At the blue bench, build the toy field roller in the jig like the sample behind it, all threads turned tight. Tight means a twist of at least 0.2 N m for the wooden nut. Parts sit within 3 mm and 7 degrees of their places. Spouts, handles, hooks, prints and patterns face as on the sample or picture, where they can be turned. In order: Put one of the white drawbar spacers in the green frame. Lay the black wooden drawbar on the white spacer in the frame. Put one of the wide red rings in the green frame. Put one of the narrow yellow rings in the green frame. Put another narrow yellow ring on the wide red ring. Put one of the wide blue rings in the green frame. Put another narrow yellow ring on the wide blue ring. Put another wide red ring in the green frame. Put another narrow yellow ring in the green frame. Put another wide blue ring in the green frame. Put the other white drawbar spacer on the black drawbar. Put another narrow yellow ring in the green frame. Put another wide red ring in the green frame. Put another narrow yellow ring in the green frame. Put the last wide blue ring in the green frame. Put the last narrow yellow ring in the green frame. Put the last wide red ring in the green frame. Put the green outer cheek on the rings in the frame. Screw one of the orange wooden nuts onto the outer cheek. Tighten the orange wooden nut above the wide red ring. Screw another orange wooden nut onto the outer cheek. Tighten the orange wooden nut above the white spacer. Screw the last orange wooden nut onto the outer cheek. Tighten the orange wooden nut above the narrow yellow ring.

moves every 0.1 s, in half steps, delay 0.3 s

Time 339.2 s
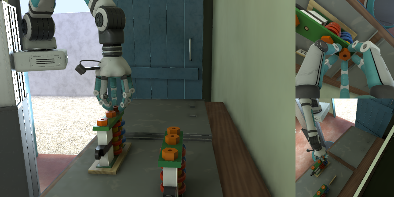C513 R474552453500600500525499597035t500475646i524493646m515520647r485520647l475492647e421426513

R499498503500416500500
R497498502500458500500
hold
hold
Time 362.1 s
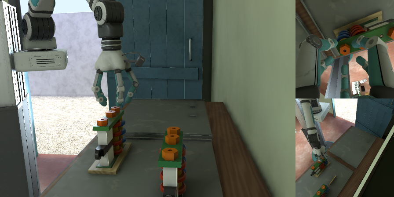C513 R473544453500600500401500488068t500457646i539487646m524533646r475534646l461488646e417421517

R425472512
R425476512m501501500
R425478512
R427478511
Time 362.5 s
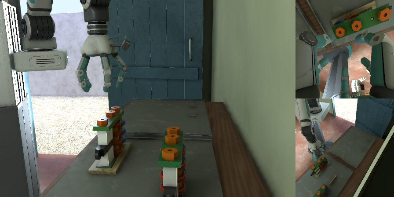C513 R460535455501600500401501488088t500447646i549484646m530542647r470542646l451484646e408413522

R431478511
R444482509
R462486507
R482492505
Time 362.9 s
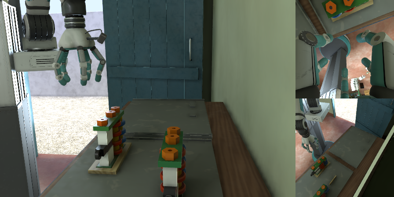C513 R446531457501600500401501488089t500447646i550484647m531543647r469542646l450484646e401408527

hold
hold
hold
hold
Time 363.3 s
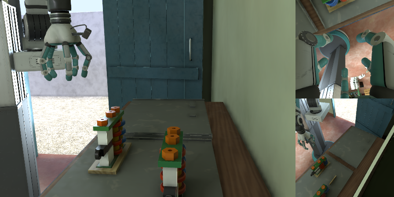C513 R437528458501600500401501488089t500447646i550484647m531543647r469542646l450484646e396406530

hold
hold
hold
hold
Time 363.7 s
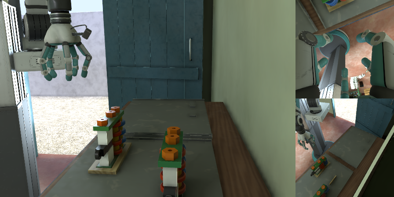C513 R437528458500600500401500488089t500447646i550484647m531543647r469542646l450484646e396406530

hold
hold
hold
hold
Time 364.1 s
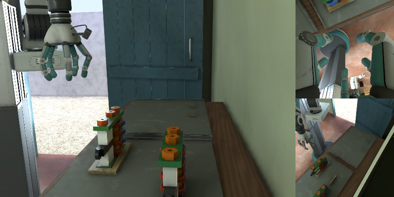C513 R437528458500600500401500488089t500447646i550484647m531543647r469542646l450484646e396406530

hold
hold
hold
hold
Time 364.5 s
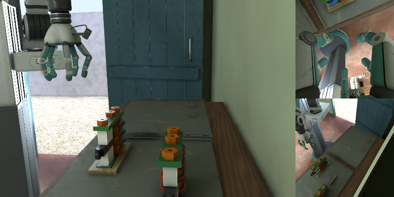C513 R437528458500600500401500488089t500447646i550484647m531543647r469542646l450484646e396406530

done
